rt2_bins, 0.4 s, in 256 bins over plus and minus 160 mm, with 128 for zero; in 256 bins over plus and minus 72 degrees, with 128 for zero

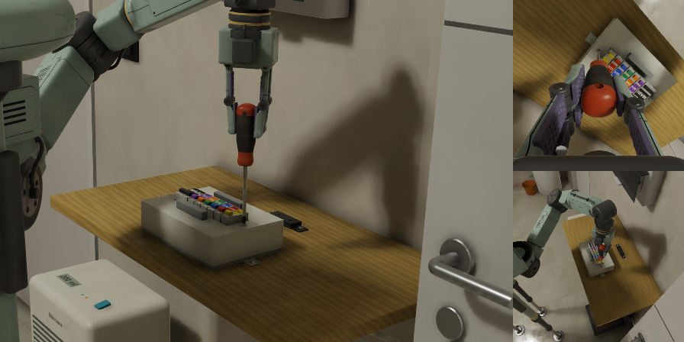R 544 -219 228, 0 0 -100, -34 94 0, 30. Base. Camera -564 -897 543, 82 49 -29, 52 -85 3

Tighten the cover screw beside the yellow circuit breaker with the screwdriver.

0 129 127 128 128 127 39 212 128 128 128
